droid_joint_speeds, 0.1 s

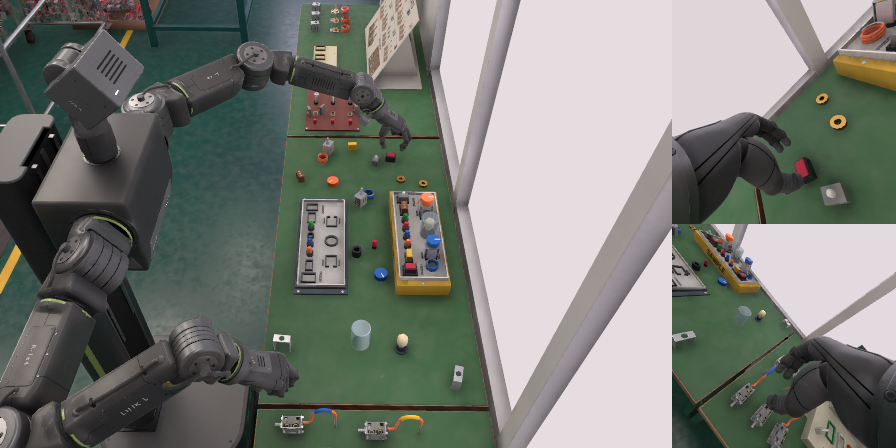R joints 122 103 -106 131 85 -70 16, 389 -365 191, 0 0 -100, 97 25 0, 28, tips 12 19 104, 20 59 106, 5 60 105, -8 34 55, -18 33 50. L joints 92 52 -114 55 108 -36 -5, 659 442 56, 0 0 -100, -100 6 0, 38, tips 12 -14 105, 20 -65 105, 5 -65 105, -8 -34 55, -18 -32 50. Torso joints 718. Base. Camera 498 -819 1090, 0 68 -74, 100 1 1

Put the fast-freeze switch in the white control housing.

[0.00, 0.00, 0.00, 0.00, 0.00, 0.00, 0.00, 0.64, 0.000, 0.000, 0.000, 0.000, 0.000, 0.000, 0.000, 0.000, 0.000, 0.000, 0.000, 0.000, 0.000, 0.000, 0.000, -0.20, -0.03, 0.32, -0.24, 0.34, -0.20, -0.79, 0.54, 0.000, 0.000, 0.000, 0.000, 0.000, 0.000, 0.000, 0.000, 0.000, 0.000, 0.000, 0.000, 0.000, 0.000, 0.000, 0.000, 0.000, 0.000, 0.00]
